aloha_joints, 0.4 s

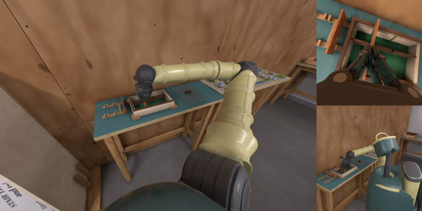R joints 152 77 45 140 77 88 82, 553 -387 84, 49 -23 -84, -41 -91 1, 5. Torso joints 456. Camera 109 -63 457, 54 -57 -62, -72 -69 0
[2.648, 1.349, 0.787, 2.448, 1.348, 1.532, 1.435, 0.05, 0.456]

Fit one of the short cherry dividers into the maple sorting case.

[2.639, 1.341, 0.785, 2.417, 1.413, 1.524, 1.410, 0.00, 0.456]
